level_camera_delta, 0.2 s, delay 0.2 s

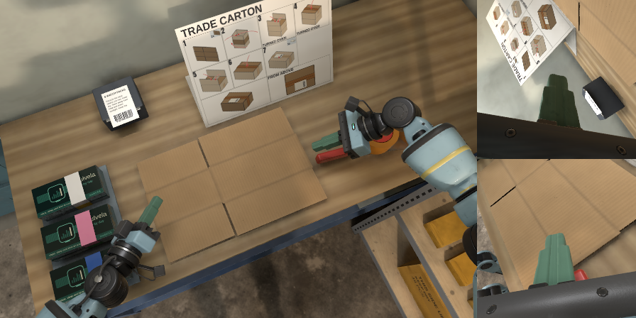R 194 841 341, -77 63 -10, 1 17 99, 0. L -200 825 193, 35 26 90, -69 72 6, 0. Base. Camera 967, -1 94 34, 100 1 0

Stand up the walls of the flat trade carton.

R502510509511489488501 L481510503479464480500 B500500500
